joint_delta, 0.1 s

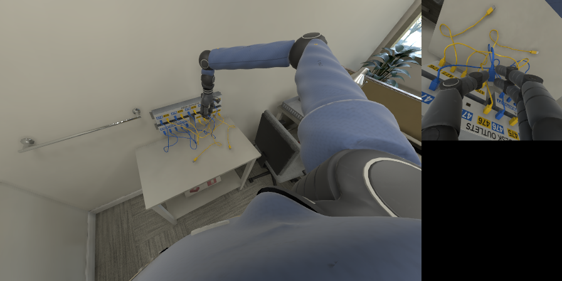R joints 92 47 -104 91 -76 1 14, 812 -369 266, 0 2 -100, -49 87 2, 9, tips 0 -16 176, 15 16 178, -15 15 177. Torso joints 896. Base. Head -27 51. Camera 126 -44 926, 56 -28 -78, -45 -89 0

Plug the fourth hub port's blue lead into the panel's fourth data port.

R551468423462543542689491t500515494i500487495m500488496 B500500500
